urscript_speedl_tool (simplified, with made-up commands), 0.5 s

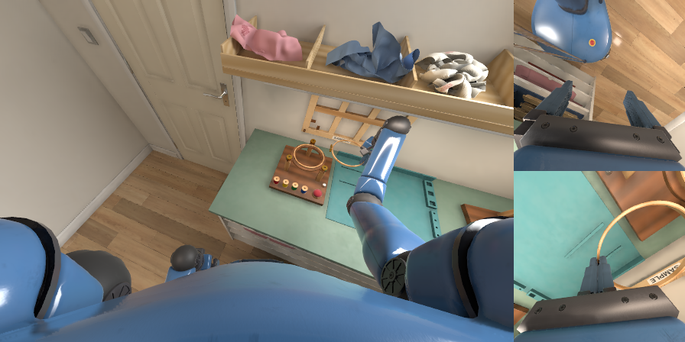R 497 641 471, 3 100 5, -62 -2 78, 4. L -212 789 61, 0 100 0, -100 0 0, 94. Base. Camera 1630, 0 84 55, 100 0 0

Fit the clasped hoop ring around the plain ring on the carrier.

right: speedl(in_tool([0.028, 0.092, -0.019, -0.02, -0.04, -0.72]), a=5)
right: rq_move(254)
left: speedl(in_tool([0.000, 0.000, 0.000, 0.00, 0.00, 0.00]), a=5)
left: rq_move(0)
set_base([0.000, 0.000, 0.000])
